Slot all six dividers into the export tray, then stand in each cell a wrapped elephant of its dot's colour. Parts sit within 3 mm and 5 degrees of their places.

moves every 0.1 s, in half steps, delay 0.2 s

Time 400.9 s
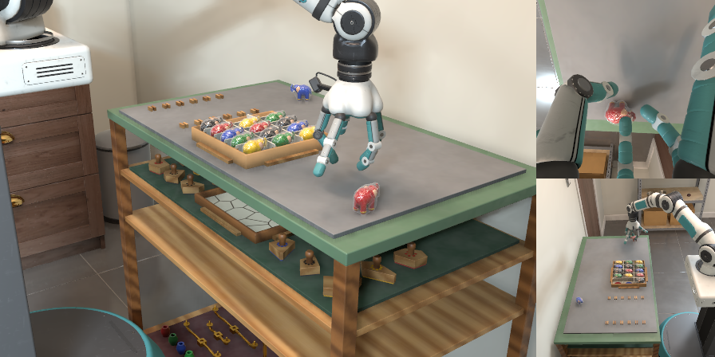C523 R540608537500600500594501465041t500471646i613463629m517523647r483523647l388464630e453502568

R513522470500538500500
R505512488500518500500
R500502497499504498500
R497496500
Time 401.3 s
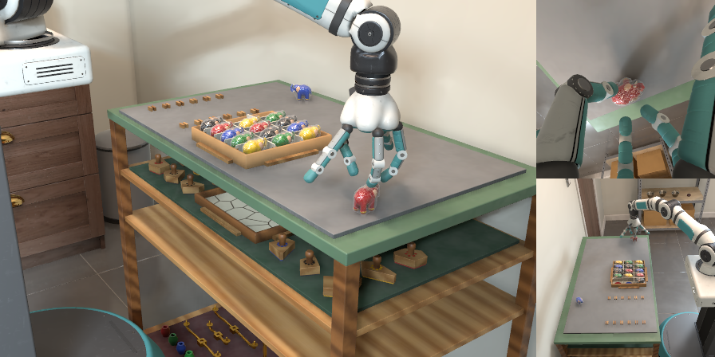C523 R546611526499600500568501427041t500471646i613463629m517523647r483523647l388464630e456517563

hold
hold
hold
hold
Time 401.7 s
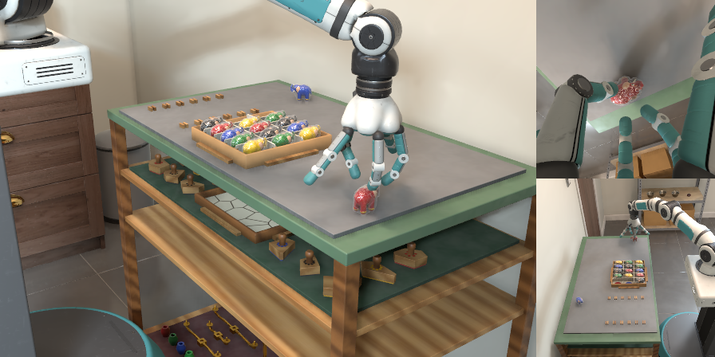C523 R546611526500600500567500425041t500471646i613463629m517523647r483523647l388464630e456517563

hold
R497496503
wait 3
R493516498
R490534498
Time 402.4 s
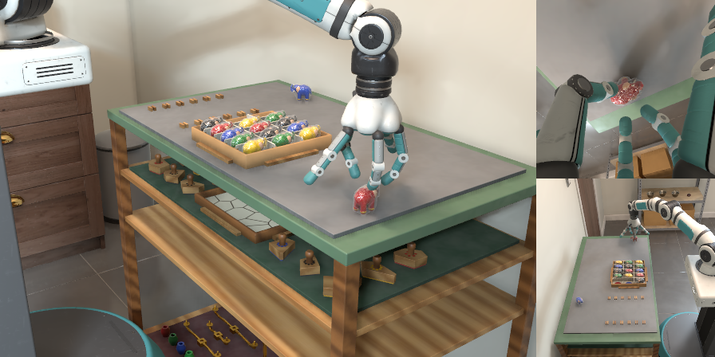C523 R546611526500600500567500425041t500471646i613463629m517523647r483523647l388464630e456517563

R492532499
R496520498
hold
hold
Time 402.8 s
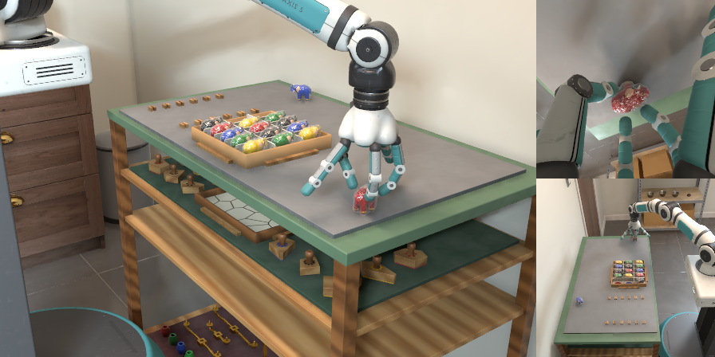C523 R545617526500600500567500425041t500471646i613463629m517523647r483523647l388464630e456519562

R498496501
hold
Rt500502500m499499500r501498500
Rt500505500m497496500r504495500
Rt500508500m495493500r505493500
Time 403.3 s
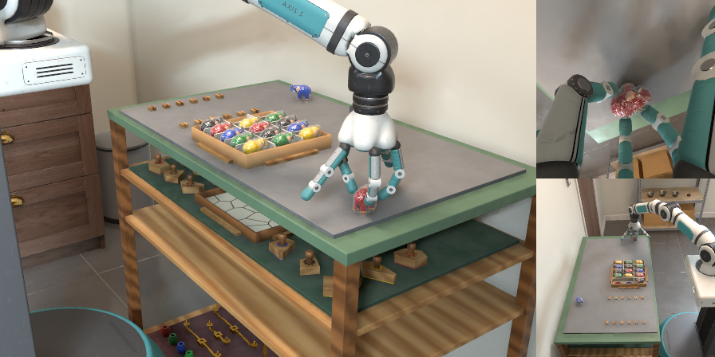C523 R545618526500600500567500425041t500471646i613463629m517523647r483523647l388464630e457519562

Rt500505500m497496500r504495500
Rm497495500
Rt500503498i499500501m498497498r502497498l500500499
Ri497501503l502500501
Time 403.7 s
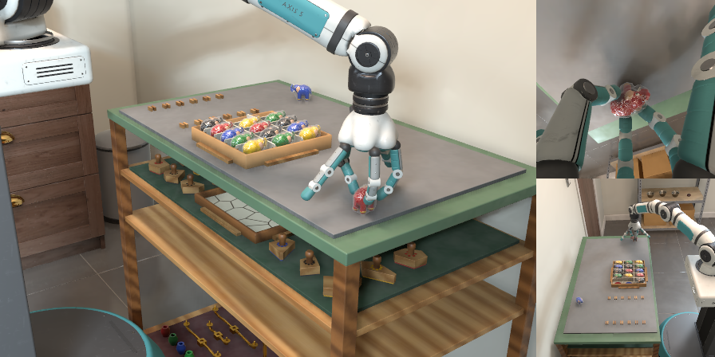C523 R545618526500600500567500425031t500476647i613463629m514520647r486519647l388464630e457519562

Ri496501504m499498498l502501502
Rm499499499l501500501
hold
Ri498501502r501498499
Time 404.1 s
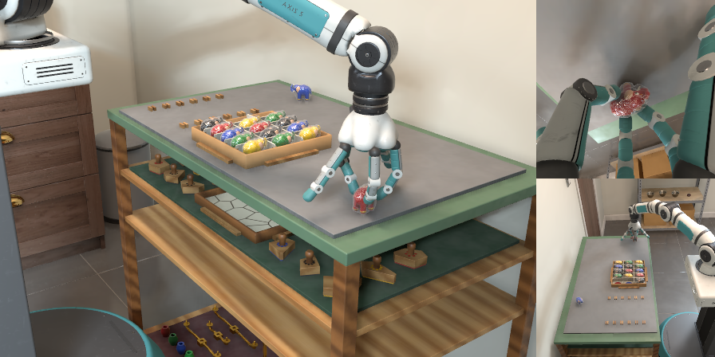C523 R545618526500600500567500425030t500476647i611464631m514519647r487518647l392465634e457519562

R498492501
R497486500
R496472501
R496460501
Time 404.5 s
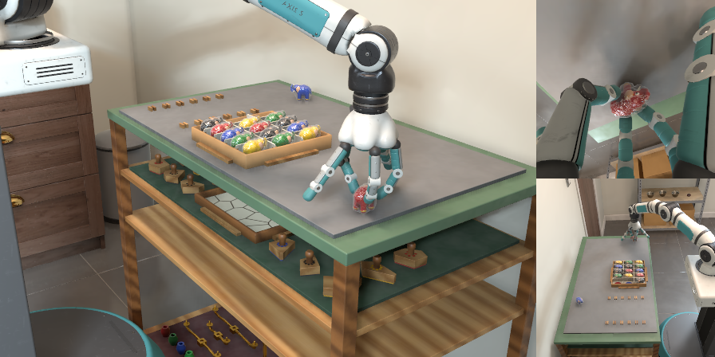C523 R545617526500600500567500425031t500476647i608465633m514519647r487519647l392465633e457519562

R498450501
R497450500
R497456500
R497468500
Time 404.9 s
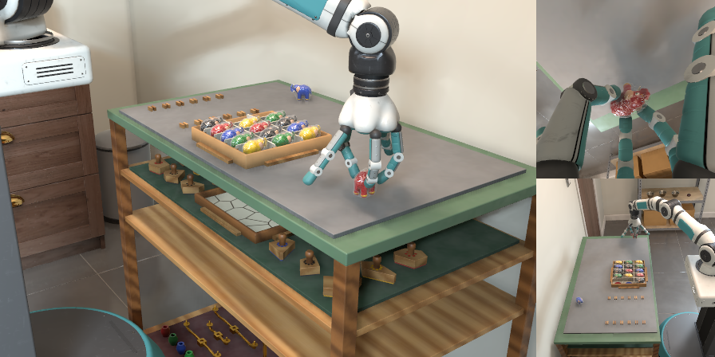C523 R545609526500600500567500425031t500476646i608465634m514519647r487519647l392465633e455515563

R498482501
hold
Rm500497499r500497499l501500500
hold
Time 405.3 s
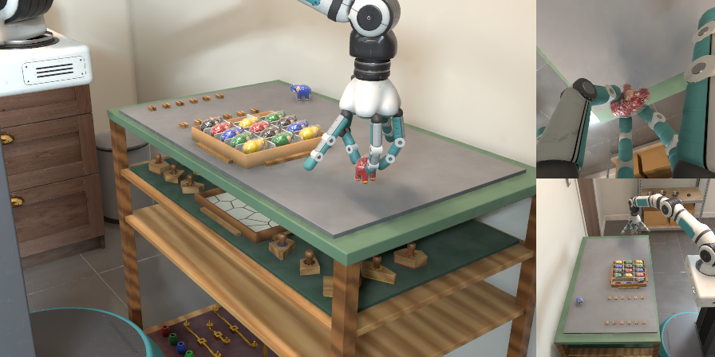C523 R545604526500600500567500425031t500476646i608465634m514519647r487519647l392465633e455511563

R494496505
R482496534500502500500m499498499l503501502
R472496568500504500500
R463494597500506500500
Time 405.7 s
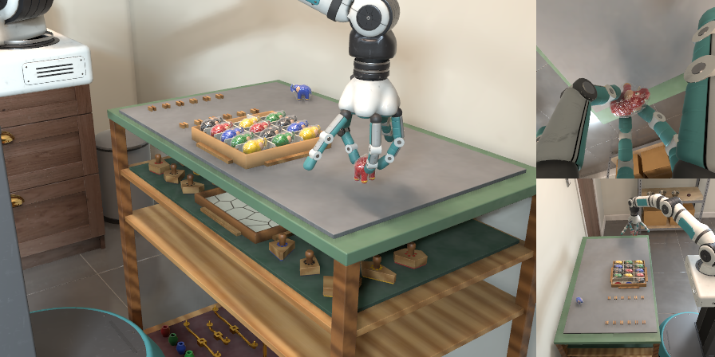C523 R544604527500600500566500425031t500476647i608465634m514519647r486518647l393465634e454511563

R456496611500508500500
R453496616500508500500
R451496614500508500500
R451496614503508500500
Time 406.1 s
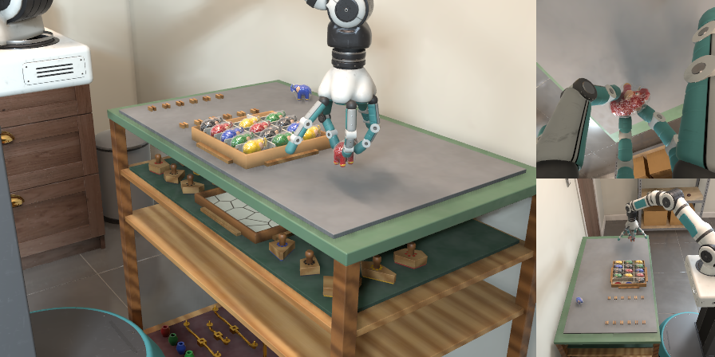C523 R537603545500600500563500422030t500476647i608465634m514519647r486518647l396466636e450495573

R453496616503508500500
R453496616500508500500
R453496616500506500500
R453496616501506502500
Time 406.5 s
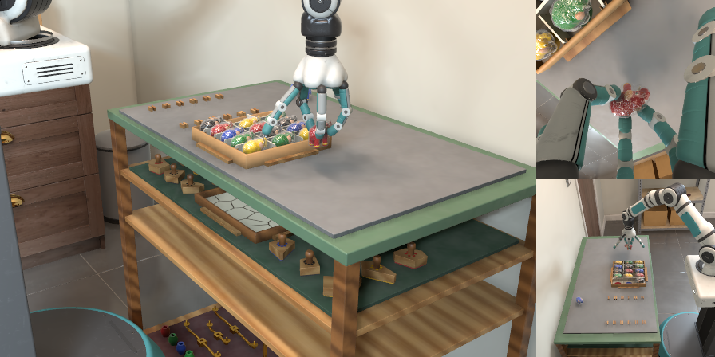C523 R526603574500600500558500418030t500476647i608465634m514519647r486518647l396466636e444482584

R453498616501508502500
R451498614501508502500
R451496614501508502500
R454496615502508499500
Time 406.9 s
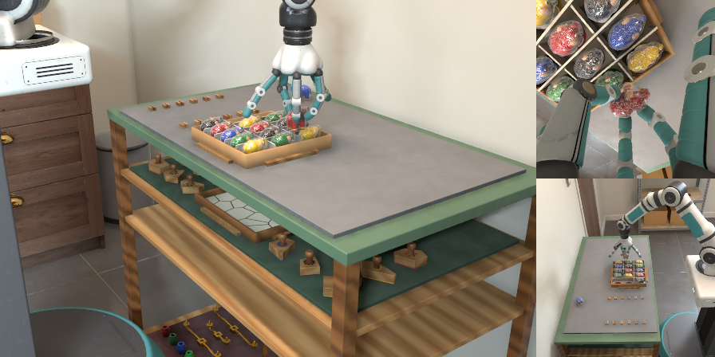C523 R516603600500600499553500415030t500476647i608465634m514519647r486518647l396466636e439475596

R454498615502508499500
R453498613501506502500
R456500611501506502500
R461514595502506499500
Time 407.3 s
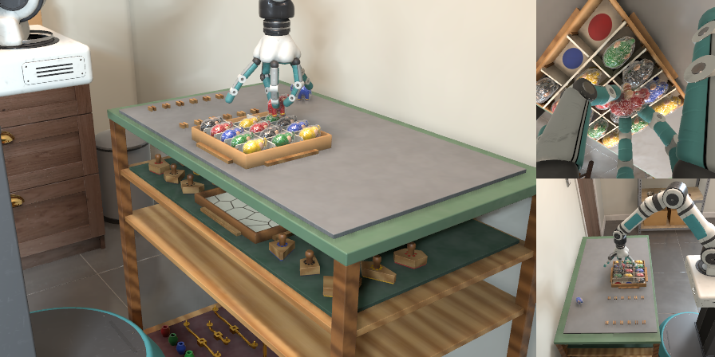C523 R506603625500600499548499412030t500476647i608465634m514519647r486518647l396466636e433471607

R468534576502506499500
R482550540
R495552510501500502500
R500532497
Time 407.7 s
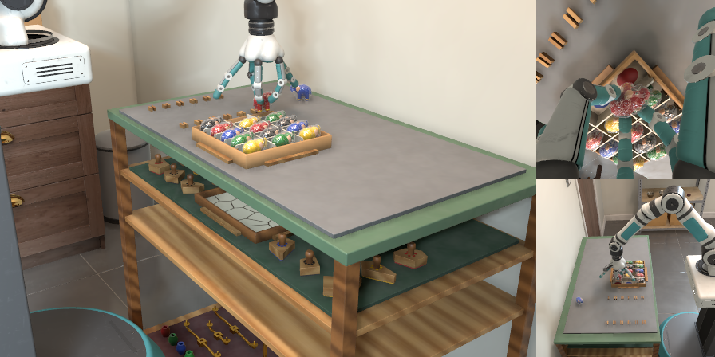C523 R498608645501600499544499410030t500476647i608465634m514519647r486518647l396466636e431472617

R500510497
hold
hold
hold
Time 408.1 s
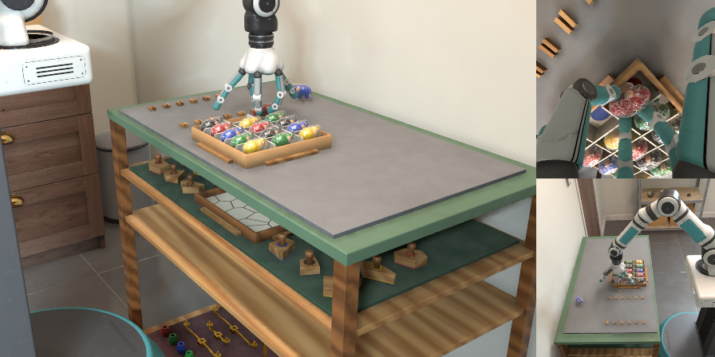C523 R498614645500600500544500410030t500476647i608465634m514519647r486518647l396466636e435476619

hold
R500498497
hold
R500498497
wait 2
Rm500498500
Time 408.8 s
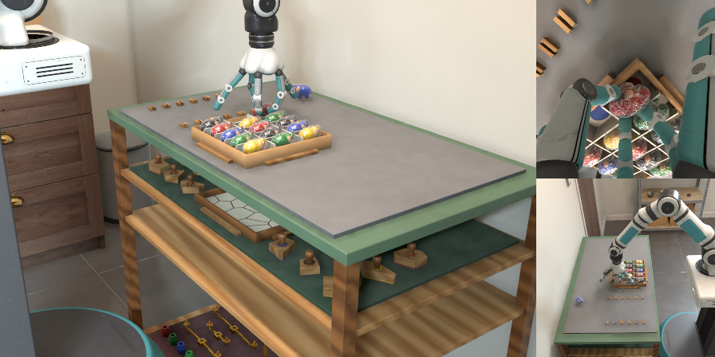C523 R499614645500600500544500410030t500476647i608465634m514519647r486518647l396466636e435476619

Rt500502500m500499500r500499500
Rt500499500m500500499r500499500
Rm500500499r500501500
Rm501501500r499501500
Rt500499500
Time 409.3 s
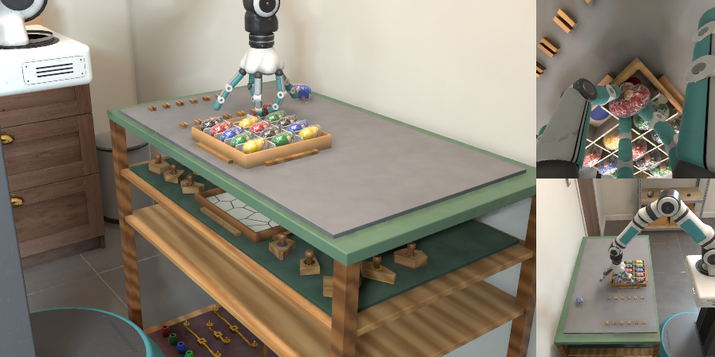C523 R499614645500600500544500410031t500476647i608465634m514519647r486519647l396466636e435476619

Ri501500499r499502500l498500499
Rt500499500i502499498l496499497
Ri504499497m500501500l494498495
R499490498l494498495
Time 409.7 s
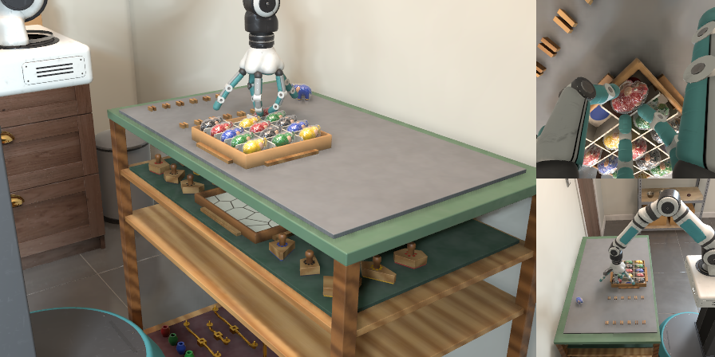C523 R499614645500600500544500410034t500474647i608465634m515520647r485520647l396466636e435476619

R499476498t500501500i504499496
R497474497i503499497l497499498
hold
Rl499500499
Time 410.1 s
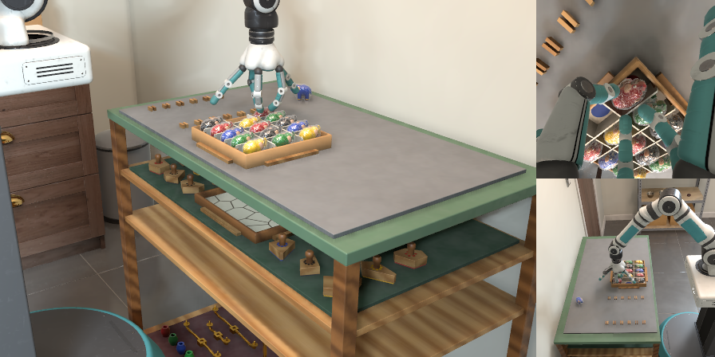C523 R499611645500600500544500410035t500474647i611464631m515520647r485521647l389464630e434475619

hold
hold
R503492470500496500500t500501500m499499500r501499499l497499497
R507488438500490500500
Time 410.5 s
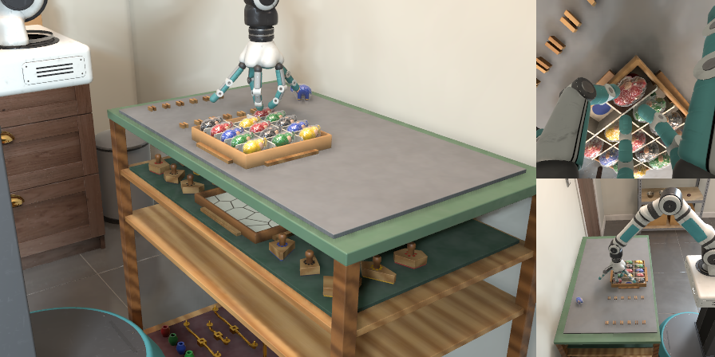C523 R499610645500600500544500410035t500475647i613464629m515521647r485521647l389464631e433474618

R511490410500486500500l497499497
R514494395500482500500
R513498387500480500500
R511500392500482500500
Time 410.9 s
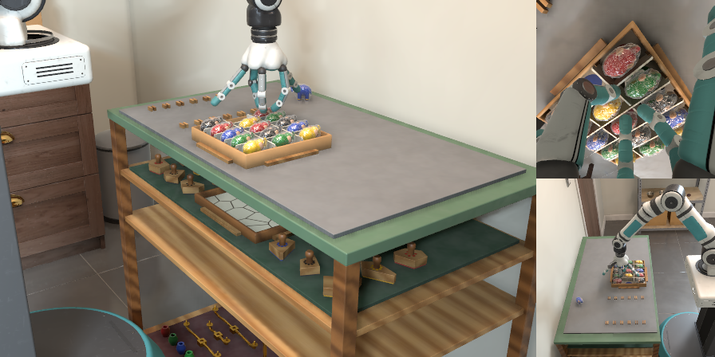C523 R501609630500600500551500414032t500476647i613464629m514520647r486520646l388464630e433472613

R508504413500486500500
R506510437499490498500
R504508468499494498500
R499502490
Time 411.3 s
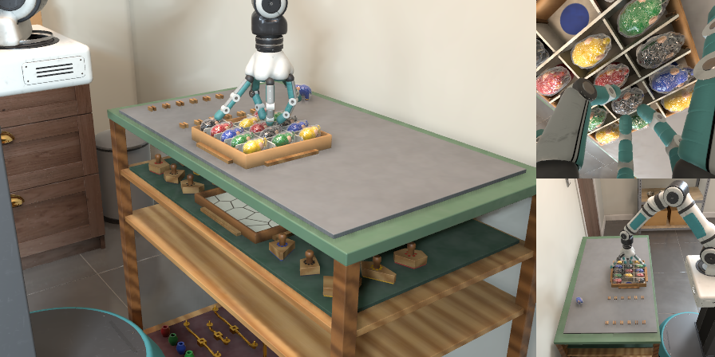C523 R503610609500600501562501421032t500476647i613464629m514520647r486520646l388464630e434471602

R499498498
hold
R499500498500502500500
R499512498500508500500
R499522498500514500500
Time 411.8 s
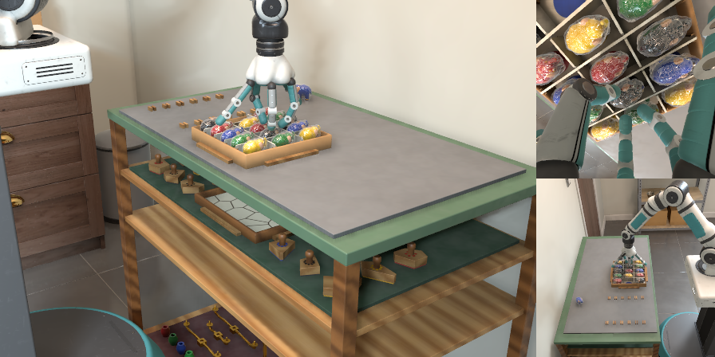C523 R504611606500600500563500422032t500476647i613464629m514520647r486520646l388464630e435472600

R499516498500512500500
hold
hold
R497498500
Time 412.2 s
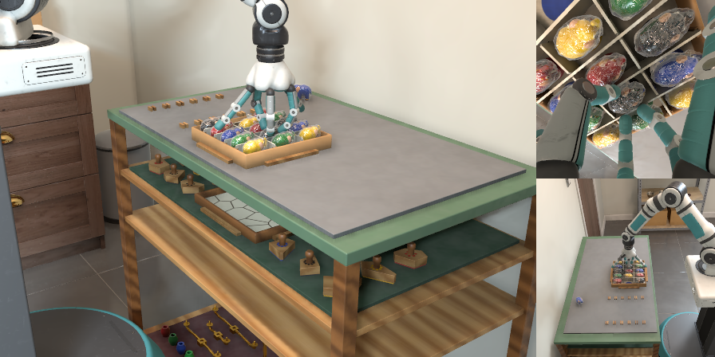C523 R504614606500600500558500418032t500476647i613464629m514520647r486520646l388464630e437474600

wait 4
R497498500
hold
hold
hold
Rt500504500m498497500r502498500l499500499
Rt500505500m497496500r502497500
Rt500505500m497496500r502496500
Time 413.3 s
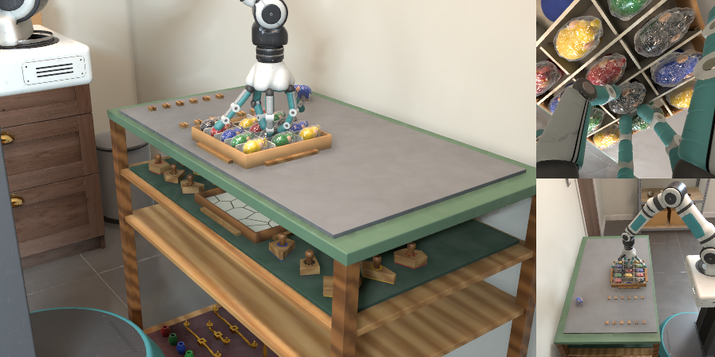C523 R503614606500600500557500418032t500476647i613464629m514520647r486520646l388464630e437474600

Rt500502500m499498500r502496500l498499498
Rt500500499m500500499r503496500
Rt500502499i499500501m499498499r500500499l499499499
R500500500500502500500i498500502r500501499
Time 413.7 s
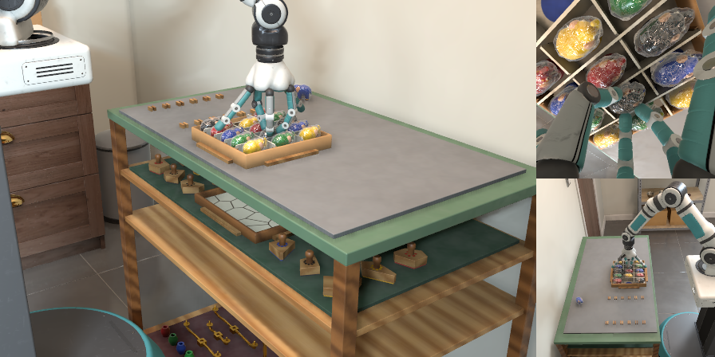C523 R503614606500600500557500418025t500480647i613464629m512517647r488517647l389464631e437474600

R500500500500508500500
R498498501500512500500l501500501
R500498500500512500500
R499500498500510500500
